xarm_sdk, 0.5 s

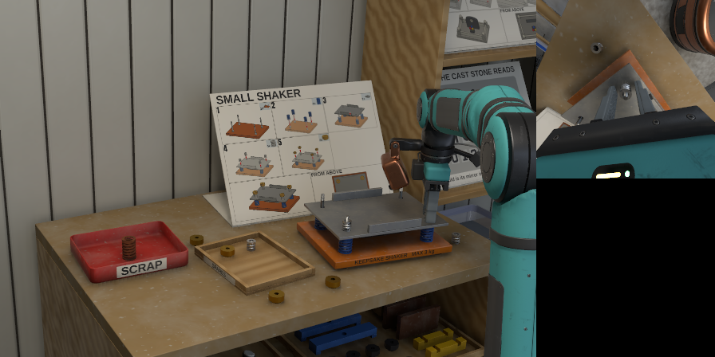R 546 -462 83, 0 0 -100, -66 75 0, 32. Camera -315 905 762, 65 -67 -36, -71 -71 3
arm.set_servo_cartesian([546.0, -462.4, 83.4, -179.9, 0.0, -138.8])
arm.set_gripper_position(245)

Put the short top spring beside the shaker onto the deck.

arm.set_servo_cartesian([534.2, -472.4, 126.2, -179.8, -0.1, -150.5])
